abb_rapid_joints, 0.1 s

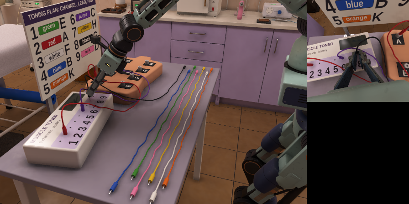R joints -28 51 -3 81 -24 15 29, 710 295 120, 56 12 -82, 31 -95 7, 10. Torso joints 387. Base. Camera 133 965 549, 38 -78 -49, -90 -44 -1
MoveAbsJ [-28.4,51.4,-3.0,80.9,-24.0,15.1,29.5], vmax, fine, tool0;
g_MoveTo 10.4;
Set_torso [386.5];
Set_base [0.0,0.0,0.0];

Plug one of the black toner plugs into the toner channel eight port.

MoveAbsJ [-28.7,52.1,-3.4,80.9,-24.1,14.5,29.8], vmax, fine, tool0;
g_MoveTo 0.0;
Set_base [-0.1,0.1,0.0];
